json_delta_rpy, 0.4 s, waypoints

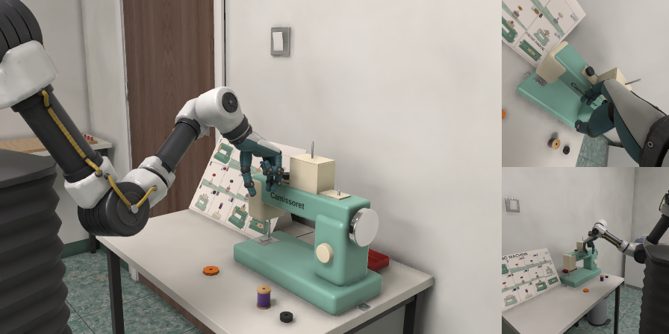R 500 -363 242, -6 -17 -98, 94 -34 0, 40, tips 14 19 124, 24 74 126, 7 75 126, -10 40 66, -21 39 59. Base. Camera -429 -879 559, 84 49 -24, 51 -86 1

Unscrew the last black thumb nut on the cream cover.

{"arm": {"position": {"x": 82.3, "y": 3.2, "z": 46.2}, "rotation": {"roll": -2.5, "pitch": 1.3, "yaw": 6.8}, "grip": 0.41, "thumb": {"thumb_x": 0.1, "thumb_y": -0.1, "thumb_z": 0.0}, "index": {"index_x": -0.1, "index_y": 0.4, "index_z": 0.0}, "middle": {"middle_x": 0.0, "middle_y": -0.2, "middle_z": -0.1}, "ring": {"ring_x": 0.0, "ring_y": 0.0, "ring_z": 0.2}, "little": {"little_x": 0.6, "little_y": 0.1, "little_z": -0.8}}, "base": {"forward": 0.1, "left": 0.2, "turn_left": 0.0}}
